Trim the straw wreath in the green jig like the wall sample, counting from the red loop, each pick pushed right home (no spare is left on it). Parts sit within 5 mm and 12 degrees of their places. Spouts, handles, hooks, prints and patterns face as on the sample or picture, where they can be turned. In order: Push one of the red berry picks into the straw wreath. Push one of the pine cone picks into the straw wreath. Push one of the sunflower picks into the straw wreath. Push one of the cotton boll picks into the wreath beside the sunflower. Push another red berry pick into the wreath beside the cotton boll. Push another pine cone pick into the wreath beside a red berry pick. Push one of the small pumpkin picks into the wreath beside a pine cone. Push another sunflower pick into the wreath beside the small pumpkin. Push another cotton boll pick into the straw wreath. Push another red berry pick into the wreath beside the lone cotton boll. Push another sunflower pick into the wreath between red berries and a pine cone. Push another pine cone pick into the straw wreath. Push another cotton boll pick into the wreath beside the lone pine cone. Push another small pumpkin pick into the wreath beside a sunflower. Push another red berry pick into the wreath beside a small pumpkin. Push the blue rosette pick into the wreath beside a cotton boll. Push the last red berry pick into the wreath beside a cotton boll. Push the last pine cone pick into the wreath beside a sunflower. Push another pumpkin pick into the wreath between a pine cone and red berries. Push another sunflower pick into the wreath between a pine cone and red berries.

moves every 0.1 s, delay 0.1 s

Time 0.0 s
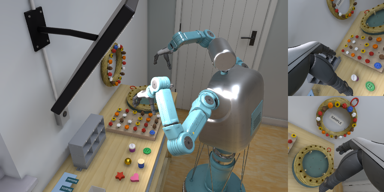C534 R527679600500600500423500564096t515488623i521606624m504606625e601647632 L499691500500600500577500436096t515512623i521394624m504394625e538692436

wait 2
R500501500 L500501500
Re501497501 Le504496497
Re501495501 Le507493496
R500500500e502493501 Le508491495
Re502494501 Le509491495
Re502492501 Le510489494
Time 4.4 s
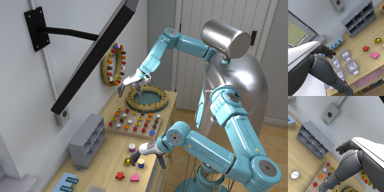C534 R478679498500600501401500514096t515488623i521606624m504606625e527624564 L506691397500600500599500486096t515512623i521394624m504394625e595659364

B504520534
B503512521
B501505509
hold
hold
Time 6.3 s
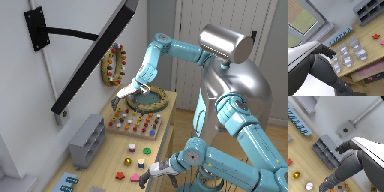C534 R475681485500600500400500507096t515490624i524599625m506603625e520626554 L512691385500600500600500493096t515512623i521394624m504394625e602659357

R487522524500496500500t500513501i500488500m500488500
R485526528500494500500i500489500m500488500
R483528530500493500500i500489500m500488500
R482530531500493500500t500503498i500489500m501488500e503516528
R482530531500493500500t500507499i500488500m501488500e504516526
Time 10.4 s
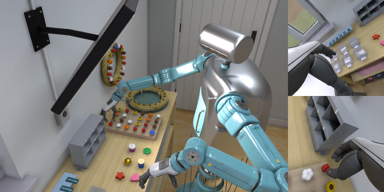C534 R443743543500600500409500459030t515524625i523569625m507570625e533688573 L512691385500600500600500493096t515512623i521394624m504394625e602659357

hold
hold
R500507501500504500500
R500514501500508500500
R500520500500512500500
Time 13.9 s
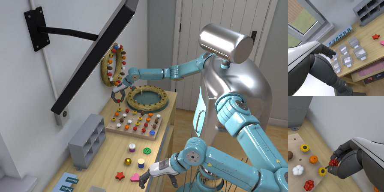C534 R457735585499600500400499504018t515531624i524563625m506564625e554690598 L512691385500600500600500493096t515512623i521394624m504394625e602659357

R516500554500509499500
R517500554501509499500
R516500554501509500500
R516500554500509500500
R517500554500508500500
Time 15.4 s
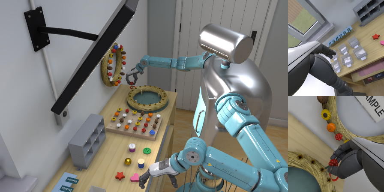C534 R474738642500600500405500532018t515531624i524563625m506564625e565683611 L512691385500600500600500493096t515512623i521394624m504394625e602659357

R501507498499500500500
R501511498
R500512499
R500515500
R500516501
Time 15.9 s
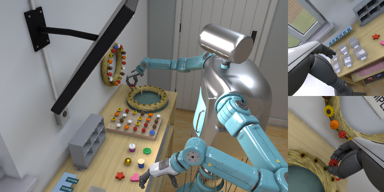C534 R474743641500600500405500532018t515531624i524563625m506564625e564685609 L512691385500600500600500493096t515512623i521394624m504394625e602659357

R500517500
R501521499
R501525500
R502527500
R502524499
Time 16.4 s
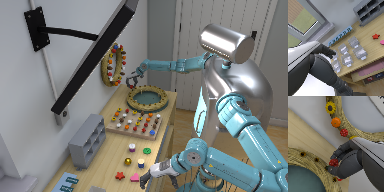C534 R474746641498600500405498532017t515531624i524563625m506563625e562686607 L512691384500600500600500493096t515512623i521394624m504394625e602659357

hold
hold
hold
hold
R504520499
R506522499
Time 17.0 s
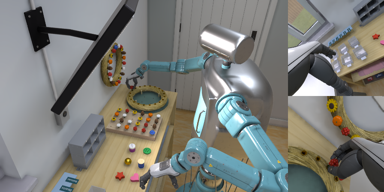C534 R473747641498600500405498532017t515531624i524563625m506563624e562686607 L512691385500600500600500493096t515512623i521394624m504394625e602659357

hold
hold
hold
R505523498
R505527498
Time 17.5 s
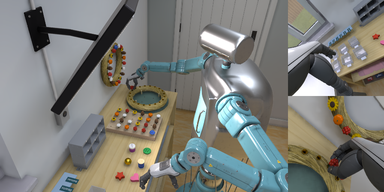C534 R474748641498600500405498532017t515531624i524563625m506563624e562687607 L512691385500600500600500493096t515512623i521394624m504394625e602659357

R505526498
hold
R505519499
R505519499
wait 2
R505521499
R506523499
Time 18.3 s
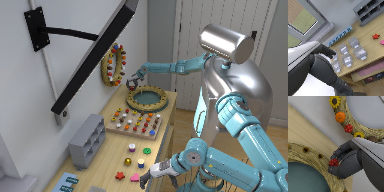C534 R474750641497600500405497532017t515531624i524563625m506563624e561687606 L512691384500600500600500493096t515512623i521394624m504394625e602659357

hold
hold
R502513499t503525491i498488496m499489496
R500505499t501509498i499496499m500496499
R499503500t500499500i500501500m501500500
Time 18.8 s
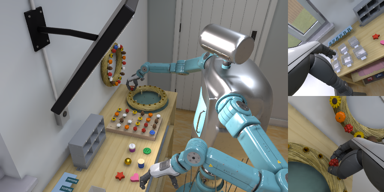C534 R474750641499600500405499532018t515530624i524563625m506563624e561687606 L512691385500600500600500493096t515512623i521394624m504394625e602659357

R500503500t500499500m501501500
R501502499t500499499i500502500m500502500
R501498499t500499500i500502500m500502500
R500487499t500498500i500504500m500503500
R499476496500499500500t500498500m500503500
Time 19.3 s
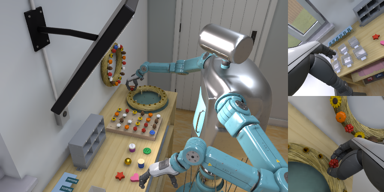C534 R474748641500600500405500532025t515527624i524567625m506566624e562686607 L512691385500600500600500493096t515512623i521394624m504394625e602659357

R497473480500496500500t500498500i500501500m500502500
R495477462500492500500
R493486450500487500500i500501500
R492495446500483500500i500501500
R491500444500481500500
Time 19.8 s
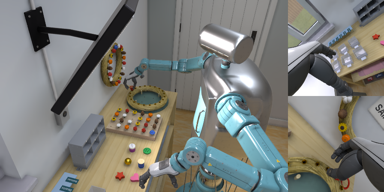C534 R471739622500600500401500514028t515525624i524569625m506568624e566687609 L512691385500600500600500493096t515512623i521394624m504394625e602659357

R492501444499480500500m500501500
R492500444499480500500m500501500e491504493
R492500445500481500500m500501500e488504492
R491501445500481500500m500500501
R491501445499480500500
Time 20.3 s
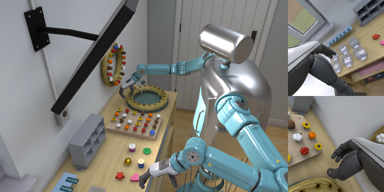C534 R467739593500600500402500479029t515525624i524569625m506569625e562690604 L512691385500600500600500493096t515512623i521394624m504394625e602659357

R492500444499480500500
R492500445500481500500
R492501445500481500500
R492504446500481500500
R492512450500485500500
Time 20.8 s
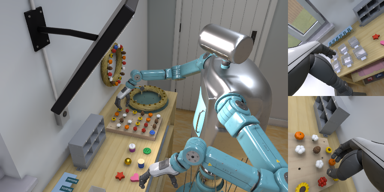C534 R462740564500600500415500447029t515525624i524569625m507569625e551692594 L512691385500600500600500493096t515512623i521394624m504394625e602659357

R493521458500489500500
R496528474
R499529488
R500523497
R500515500
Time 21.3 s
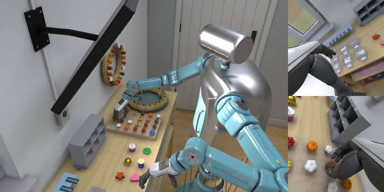C534 R460752552500600500421500438029t515525624i524569625m507569625e547696585 L512691385500600500600500493096t515512623i521394624m504394625e602659357

hold
R500503500
hold
hold
hold
R501499500t500504501i500496501m500495500
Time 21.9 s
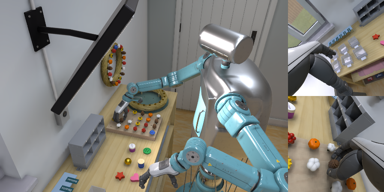C534 R460754552500600500421500439029t515525624i524569625m507569625e547697584 L512691385500600500600500493096t515512623i521394624m504394625e602659357

R501498501500499500500
Rt500504500i500495500m500494500
Ri500492500m500497500
Rt500501499i500493499m500500499
Rt500502499i499498499m500498499
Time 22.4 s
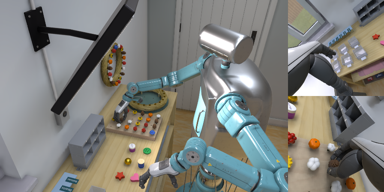C534 R461753552500600500422500438021t515527625i525563626m507565626e547697585 L512691385500600500600500493096t515512623i521394624m504394625e602659357

R500500500t501516496i498494497m499492497
Rt503526491i498490496m499488495
Rt503526491i498488496m499488495
Rt503525491m500488495
Rt503525491i497487496m500487495
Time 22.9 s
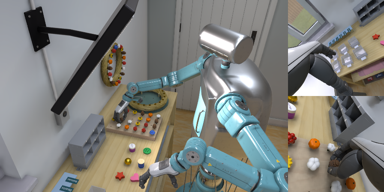C534 R461753552500600500422500438018t515530624i524562625m506563625e547697585 L512691385500600500600500493096t515512623i521394624m504394625e602659357

R500497500
R500487500t503526490i498487495
R501475501t503527490i498486495m499487494
R504464508500501500500
R509459517500503500500m500486494
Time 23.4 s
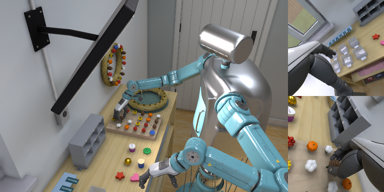C534 R461746552500600500422500438017t515530624i524562625m506563625e548695588 L512691385500600500600500493096t515512623i521394624m504394625e602659357

R517468530499505499500t503529489i497486495
R524483541499506499500t504532487i497484494m500484493
R528494548500507500500t504533485m499483492
R528498550500508500500t504533486
R528500550500508499500
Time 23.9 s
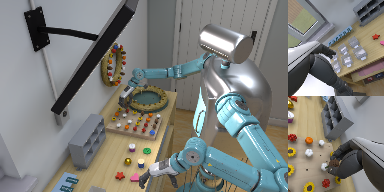C534 R472735571499600500415499447017t515530624i525561625m507563625e562690604 L512691385500600500600500493096t515512623i521394624m504394625e602659357

R527501550500508499500
R528501550500508500500e535481525
R528500549500508500500e534478524
R528500549500508500500
R528501549500508499500
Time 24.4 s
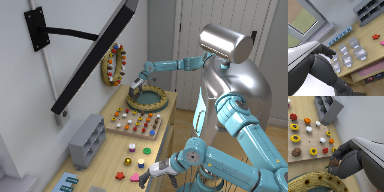C534 R486735597500600500408500460017t515530624i525561625m507563625e580681617 L512691385500600500600500493096t515512623i521394624m504394625e602659357

R527500550500508499500t504527490i497487495m498486494
R527500550500508500500t503523492i497488496m499487495
R528500550500508500500
R528500549501508500500
R528500549501508500500
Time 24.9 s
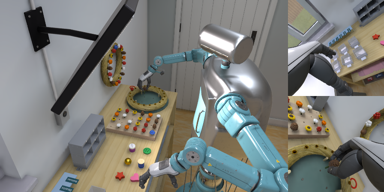C534 R501735623500600499404500474018t515530624i524562625m507563626e593666623 L512691385500600500600500493096t515512623i521394624m504394625e602659357

R528501549500508499500
R527502547500507499500
R525502544500506500500t504525491m499486494
R521504537t504529489i498486495m499485493
R516505529t504532487i497484494m499483492
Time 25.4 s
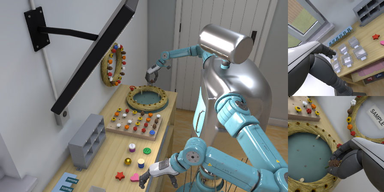C534 R515735648499600500401499486018t515530624i524562625m507563625e599665623 L512691385500600500600500493096t515512623i521394624m504394625e602659357

R510507518t504533485i497483493m499483491
R506507510501501499500t505533486
R502504503t504530487i497485494m498484492
R501502501t503524492i497489496m498487494
hold
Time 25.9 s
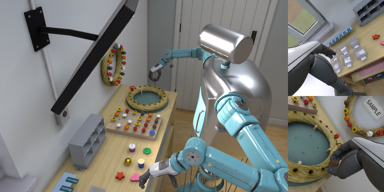C534 R519738654500600500401500487017t515530624i525561625m507563625e598668623 L512691385500600500600500493096t515512623i521394624m504394625e602659357

hold
hold
R499503499
R499506499
R499510500
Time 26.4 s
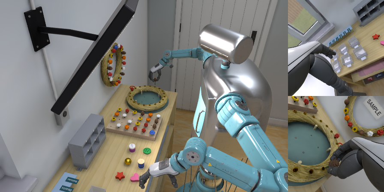C534 R519739654500600500401500487018t515529624i524561625m506563625e598668623 L512691385500600500600500493096t515512623i521394624m504394625e602659357

R500513500
R500515500
R500517500
R502518500
R504524500t503528489i498487495
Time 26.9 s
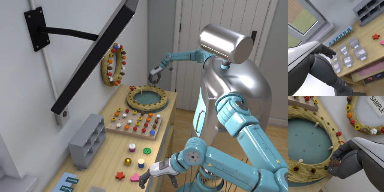C534 R518743655499600501401499487017t515529624i524561625m506562625e596673621 L512691385500600500600500493096t515512623i521394624m504394625e602659357

R505529500t503531487i497486495m499486494
R501519502t502521490i498488495m499491496
R502513500t500512494i498490496m500495498
R502515499t500510496
R503517500t501516493i498491497m500495499
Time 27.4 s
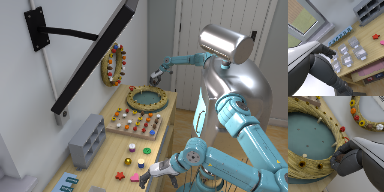C534 R519751655499600501401499487000t517546619i523552622m505550619e594679619 L512691384500600500600500493096t515512623i521394624m504394625e602659357

R504518500t502518492i498491498m500495499
hold
Rt503520491i498490497m500495498
Rt503521490m500494498
hold
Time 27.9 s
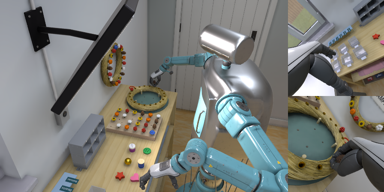C534 R519751655498600500401498487000t516545620i522551622m506548621e593679619 L512691384500600500600500493096t515512623i521394624m504394625e602659357

Rt503522489i498489496
R503514500t501511495i499495498m499497498
R501507499t499500500i499500500m500500499
R499502499t500499500i500501500m500501500
R499500499t499499500i500502500m500502500
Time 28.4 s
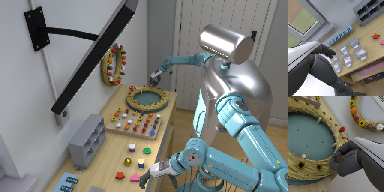C534 R519751655500600500401500487000t516542621i522551622m506549620e594678619 L512691385500600500600500493096t515512623i521394624m504394625e602659357

R499499499t500499500i500504501m500503501
R498498499t500498500i500504501m500504501
R498497500t499489502i501512503m501514503
R497495501t499487503i501516503m501518504
R498493501m501518504e499493503
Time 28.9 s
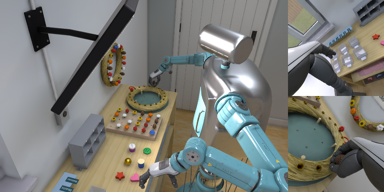C534 R518750655500600500401500487013t516534622i523563624m506561623e593678619 L512691385500600500600500493096t515512623i521394624m504394625e602659357

R499491500t500494502i501504501m500506502
R499489500t500497501m500500501
R499487500i500498500
R499485501
R500485500
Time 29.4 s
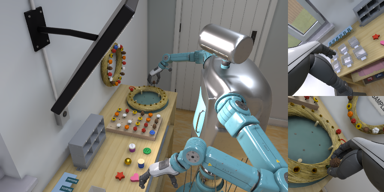C534 R517744655500600500401500487025t515527624i524567625m507567625e595672621 L512691385500600500600500493096t515512623i521394624m504394625e602659357

R500487500
R500491500
R500495500
hold
hold
